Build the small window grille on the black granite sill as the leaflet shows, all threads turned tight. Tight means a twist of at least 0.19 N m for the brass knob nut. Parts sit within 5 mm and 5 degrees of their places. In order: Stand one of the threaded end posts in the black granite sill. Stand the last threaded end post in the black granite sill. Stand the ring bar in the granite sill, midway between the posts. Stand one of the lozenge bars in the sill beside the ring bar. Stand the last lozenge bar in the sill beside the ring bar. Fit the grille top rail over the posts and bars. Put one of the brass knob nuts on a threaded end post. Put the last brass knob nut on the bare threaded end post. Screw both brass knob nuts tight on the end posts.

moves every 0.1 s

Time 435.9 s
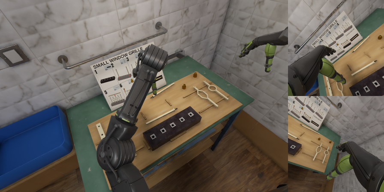C549 R600597371500600499461501592096t515488623i521606624m504606625r487607622l472604602e657595313 L491609362499600500540500408096t515512623i521394624m504394625r487393622l472396602e467603286

R499499498 L499499498
hold
Li501500500r500511501l500502501
R500498499 Li502500500m501500500r500542494l502524507
Lm502500500r502564467l506554496
Li502500500r503552448l507562468
Lr502525456l504539454
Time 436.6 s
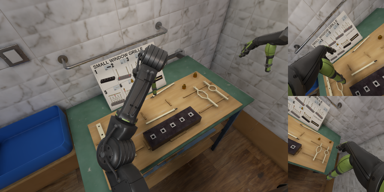C549 R601596371500600499461501592096t515488623i521606624m504606625r487607622l472604602e657595313 L491609362499600500540500408096t515512623i523395624m506394625r489457592l477449599e467603286

Ll502512462
Lr500500495
L500499499r500499495l501499494
hold
Ri501500500r500489501l500498501 Ll500500499
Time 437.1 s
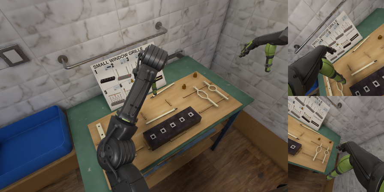C549 R600596371500600499461501592096t515488623i521606624m504606625r487607622l472604602e657595313 L491609363499600500540500408096t515512623i524395624m506394625r490460567l479461560e467603286

Ri502500500m501500500r500458494l502476507
Rm502500500r502436467l506446496
Rm502500500r503448447l507438468
Ri501500500r502475456l504461454
Rl502488462
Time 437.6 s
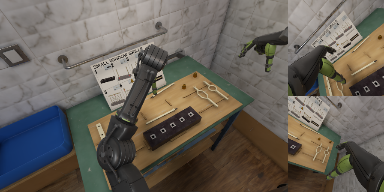C549 R600596371500600499461501592096t515488623i523606624m506606625r490540581l478542588e657595313 L491609363499600500540500408096t515512623i524395624m506394625r490460567l479461560e467603286

hold
Rr500501495l501501494
B502496503
Rl500500499 B509484511
B517471520
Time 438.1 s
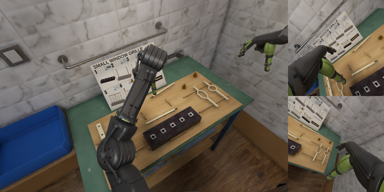C549 R599596372501600500459500591096t515488623i524605624m506606625r490540567l479539560e657595317 L490609363500600501541501409096t515512623i524395624m506394625r490460567l479461560e468603287

B523461527
B524459529
B521463526
B515474518
B507488508
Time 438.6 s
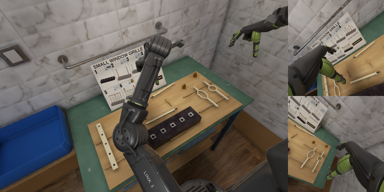C549 R601598396500600498452501587096t515488623i524605624m506606625r490540567l479539560e661595345 L493610377499600499549500413096t515512623i524395624m506394625r490460567l479461560e476603297

hold
R497496493
hold
hold
hold
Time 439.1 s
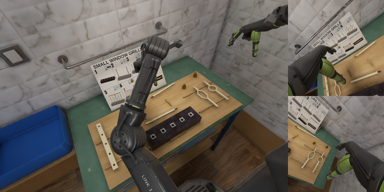C549 R599596395501600500451501587096t515488623i524605624m506606625r490540567l479539560e661595345 L491609375500600500550500413096t515512623i524395624m506394625r490460567l479461560e476603297

hold
hold
hold
hold
hold
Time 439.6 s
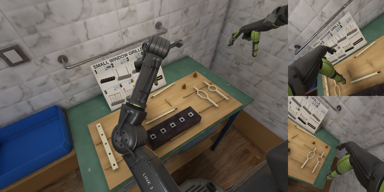C549 R599596396500600499451501587096t515488623i524605624m506606625r490540567l479539560e661595345 L491609376499600500550500413096t515512623i524395624m506394625r490460567l479461560e476603297

R500496500e500497500 L501496499e502497501
R500490499e500492500 L500490499e501491501
R499483498e500485500 L499483498e501484500
R499478498e499481501 L499477498e502479500
R500474498e498478501 L499474498e503477501
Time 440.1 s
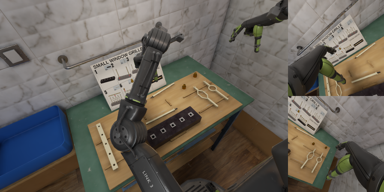C549 R599590396500600499451501587096t515488623i524605624m506606625r490540567l479539560e661589345 L492603376499600500550500413096t515512623i524395624m506394625r490460567l479461560e476597297

R500475498e499478501 L500475499e503477501
R500478498e500479500 L500479499e501479501
R499479499e500480500 L500480498e500480500
R499479498e500481500 L499480498e501481500
R500480498e500482500 L499480498e501481501
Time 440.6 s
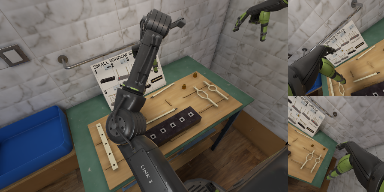C549 R599578396500600499451501587096t515488623i524605624m506606625r490540567l479539560e661578345 L492591376499600500550500413096t515512623i524395624m506394625r490460567l479461560e477585297

R500480498e500482500 L500480498e501481501
R500480498e500482500 L500481498e501481501
R499481498e500482500 L500481498e501482501
R499481498e500482501 L499481498e501482501
R500479498e500481501 L500480498e501481501
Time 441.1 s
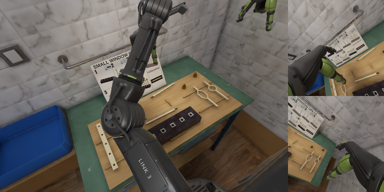C549 R599568396500600499451501587096t515488623i524605624m506606625r490540567l479539560e661567345 L492580376499600500550500413096t515512623i524395624m506394625r490460567l479461560e477575297

R500480498e501481500 L500480498e500480501
R500484498e503482499 L500484498e499483500
R499491498e502489499 L499491498e499491500
hold
hold
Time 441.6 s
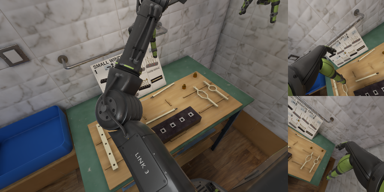C549 R599562396500600499451501587096t515488623i524605624m506606625r490540567l479539560e662560345 L492574376499600500550500413096t515512623i524395624m506394625r490460567l479461560e476568297

L500498498
hold
hold
R495504500t500511501i500485501m500488500
R489511501
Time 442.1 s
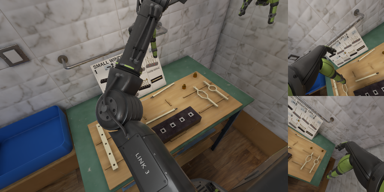C549 R599562396500600499451501587096t515490624i524602625m506604625r490540567l479539560e662561345 L492574376499600500550500413096t515512623i524395624m506394625r490460567l479461560e476568297

R480522503500499500500t500513501i500487500m500488500
R472530505t500512500i500490500m500488500
R466537506500499500500t500513500i500488500m500488500
R462540506500498500500t500512500i500488500m500488500
R461542507500498501500t500511500i500489500m500488500
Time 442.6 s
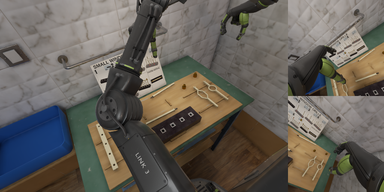C549 R581583400501600499448501586053t515512624i524578625m506582625r490540567l479539560e657564350 L492574376499600500550500413096t515512623i524395624m506394625r490460567l479461560e476568297

R461542507500498501500t500511500i500488500m500488500e484505512
R462542507t500510500i500490500m500488500
R462542507501499501500t500509500i500494500m500495500
R462542507501498501500t500503500i500497500m500495500
R462542507t500503500m500497500
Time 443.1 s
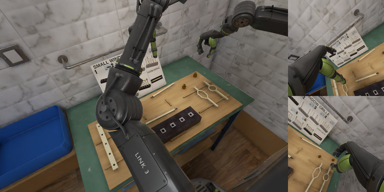C549 R560607405500600499446501584029t515524625i524567626m506569626r490540567l479539560e646569357 L492574376499600500550500413096t515512623i524395624m506394625r490460567l479461560e476568297

R462542507500499500500t500503499i500497499m500497499
R462542507500498500500t501516496i499492498m500493497r500500497l500500498e468510513
R462542507501498501500t500505499i500498499m500497499r500500499l501500500
R462542507t501512497i499495499m500494498r500501498l500500498
R462542507501499501500t499493502i501505501m500503502r500500501l500500501
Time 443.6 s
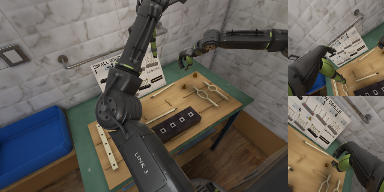C549 R541629409500600499444501583014t516534622i523562624m506563624r490540565l479539559e628576364 L492574376499600500550500413096t515512623i524395624m506394625r490460567l479461560e476568297

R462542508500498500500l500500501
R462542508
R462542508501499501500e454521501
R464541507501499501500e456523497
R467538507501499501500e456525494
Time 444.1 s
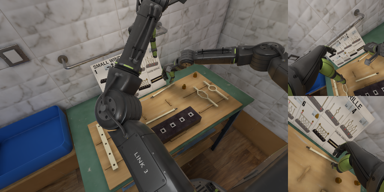C549 R521653413500600498441501581024t515527624i524566625m506566625r490540566l479539559e605588365 L492574376499600500550500413096t515512623i524395624m506394625r490460567l479461560e476568297

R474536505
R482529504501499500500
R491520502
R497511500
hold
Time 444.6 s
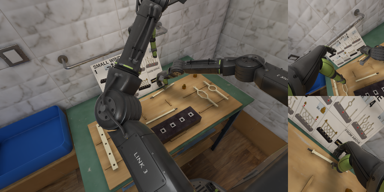C549 R512668415500600499440501580024t515527624i524566625m506566625r490540566l479539560e592597362 L492574376499600500550500413096t515512623i524395624m506394625r490460567l479461560e476568297

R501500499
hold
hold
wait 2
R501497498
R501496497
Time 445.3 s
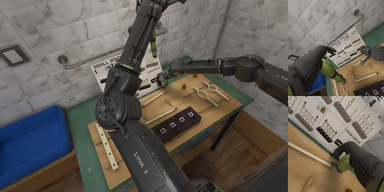C549 R512668415499600499440501580024t515527624i524566625m506566625r490540566l479539560e592598362 L491574376499600500550500413096t515512623i524395624m506394625r490460567l479461560e476568297

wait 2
R501499498
hold
R499499496
R495499492
R489500485501500501500
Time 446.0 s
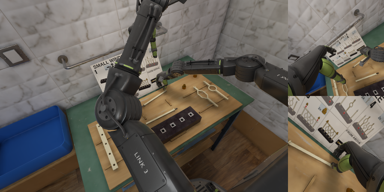C549 R511668413499600499440500580024t514527624i524566625m506566625r490540566l479539560e592597362 L492574376499600500550500413096t515512623i524395624m506394625r490460567l479461560e476568297

R483500478
R479501473501499500500
R477501471502499500500
R480501473e484498495
R485500480501499501500e488499496
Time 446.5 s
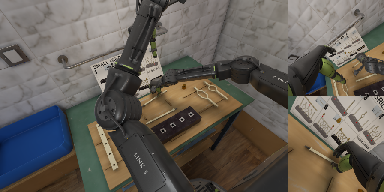C549 R500669401499600501439498579024t515527624i524566625m506566625r490540566l479539560e587597360 L491574376499600500550500413096t515512623i524395624m506394625r490460567l479461560e476568297

R492498489
hold
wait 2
R501499499
hold
hold
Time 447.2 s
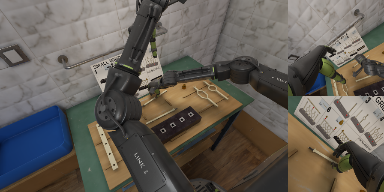C549 R498669398498600502439497579024t515527624i524566625m506566625r490540566l479539560e586597360 L491574376499600500550500413096t515512623i524395624m506394625r490460567l479461560e476568297

hold
R501499499
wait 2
R501502499
R501506499
R500509499499501500500
R500511500
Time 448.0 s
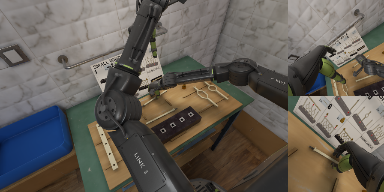C549 R498672399498600501439498579024t515527624i524566625m506566625r490540566l479539560e585599359 L491574376499600500550500413096t515512623i524395624m506394625r490460567l479461560e476568297

R501510500500500500500
R501509499
R501507499
R500504498
hold
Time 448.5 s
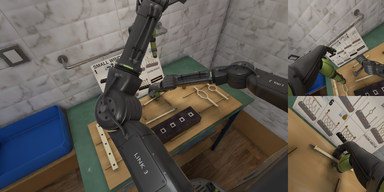C549 R498676399498600501439498579024t514527624i524566625m506566625r490540566l479539560e584602358 L492574376499600500550500413096t515512623i524395624m506394625r490460567l479461560e476568297

hold
Rt502500500
R501502499t501505500i500496500m500495500
hold
Ri500496500m500495500
Rt501506500i500496500m500495500
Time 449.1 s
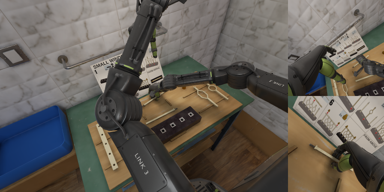C549 R498676399498600501439498579019t514528625i524562625m506561625r490540566l479539560e584602358 L492574376499600500550500413096t515512623i524395624m506394625r490460567l479461560e476568297

Ri500496500m500495500
Rt501507500i500495500m500494500
Rt501508499i500495500m500500499
Rt501509499i500495500
Rt501511499i500495500
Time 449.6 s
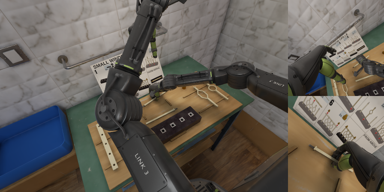C549 R498675399498600500439498579013t514529626i524556626m506558625r490540566l479539560e584602358 L492574376499600500550500413096t515512623i524395624m506394625r490460567l479461560e476568297

Ri499500500
Rt502512499
Rt502511498i499498499
Rt502514496i499495499m500498499r500500499l500500499
Rt503520494i499492498m500494498r500500497l500500497
Rt503526491i498490497m500492497l501500497
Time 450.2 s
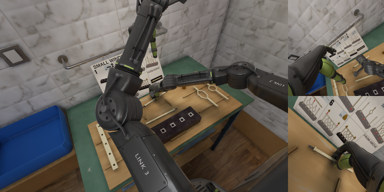C549 R498675398498600500439499579008t514532626i523554626m506557624r490540565l478539558e583602358 L492574376499600500550500413096t515512623i524395624m506394625r490460567l479461560e476568297

Rr500500497
Ri498490496r500500497l501501498
Rt503523492l501501498
Rr500500497l500500498
Rr500500497l500500498
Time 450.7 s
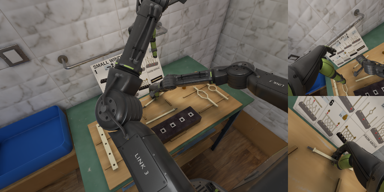C549 R498676399498600500439498579005t513534626i524553626m506555624r490540561l479540555e583602358 L492574376499600500550500413096t515512623i524395624m506394625r490460567l479461560e476568297

hold
R501502500r500501497l500501498
R501500500
R501497500
R501492500t504523492m499495498r500501499l500501499
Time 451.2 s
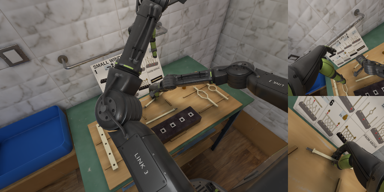C549 R498676399498600500439499579005t513534625i524553625m506555624r490541557l478541552e584602358 L491574376499600500550500413096t515512623i524395624m506394625r490460567l479461560e476568297

R501486500
R501483499t505521493i497490496m499493497r500502499l500501499
R501486498
R501490498
R501494499
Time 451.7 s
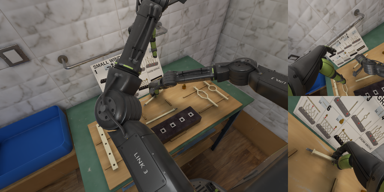C549 R498670399498600501439498579005t513535625i524553626m506556624r490542556l478542551e585599359 L492574376499600500550500413096t515512623i524395624m506394625r490460567l479461560e476568297

hold
hold
hold
R502495498499500501500
R504491497498500502500t506521493i497489496m500492496r499501500
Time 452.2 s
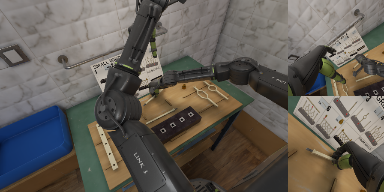C549 R498669399498600501439498579005t513535625i524553626m506556624r490543556l478542551e586598360 L491574376499600500550500413096t515512623i524395624m506394625r490460567l479461560e476568297

R509487495497500504500e515492506
R514484493494501507500
R521480491491501510500
R525477489490501513500
R528477488488501514500
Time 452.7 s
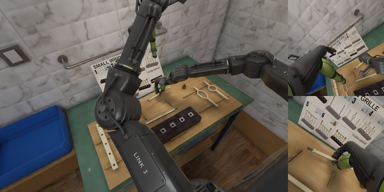C549 R506660395482598488441499580005t514535625i523554626m506556624r490543556l478542551e603595364 L491574376499600500550500413096t515512623i524395624m506394625r490460567l479461560e476568297

R528479487487501514500
R528479487487501515500
R527479486488501515500e544500497
R528479486488501515500
R527479486487500514500
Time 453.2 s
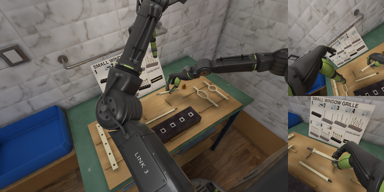C549 R520649388456584468442501582005t514535625i523554626m506556624r490543556l478542551e629595364 L492574376499600500550500413096t515512623i524395624m506394625r490460567l479461560e476568297

R527480487487500514500t505520493i498488494
R527480487487500515500
R528481486487500514500
R527481486487500514500
R525484485487501514500
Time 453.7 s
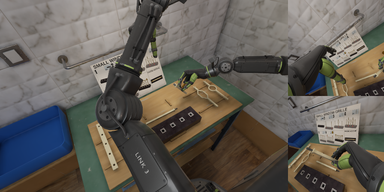C549 R535638380436559451442506581005t514535625i524553625m506556624r490543556l478542551e650598356 L492574376499600500550500413096t515512623i524395624m506394625r490460567l479461560e476568297

R523488484487501514500
R519493481487502514500
R515498479487504514500
R511503477488506514500
R508506476488507514500
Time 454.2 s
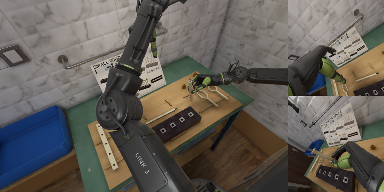C549 R544634370421528445446510583005t514535625i524553625m506556624r490543556l478542551e663607345 L492574376499600500550500413096t515512623i524395624m506394625r490460567l479461560e476568297

R507507476489506513500
R507508478490506511500
R505508483492505509500
R504508488494503507500
R502506493
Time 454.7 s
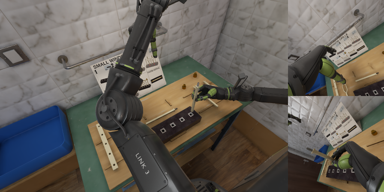C549 R547637361413505451452514587005t514535625i524553625m506556624r490543556l478542551e668622331 L492574376499600500550500413096t515512623i524395624m506394625r490460567l479461560e476568297

R501504497499501501500
R500501498
hold
hold
Ri497489496m499492496
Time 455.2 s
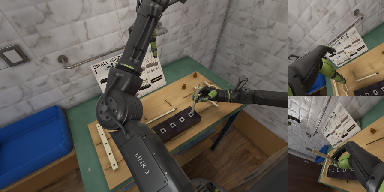C549 R548639360412502452453515587005t513535625i524553625m506556624r490543556l478542551e668624330 L492574376499600500550500413096t515512623i524395624m506394625r490460567l479461560e476568297

hold
R499498498
hold
R499499499
R499499499
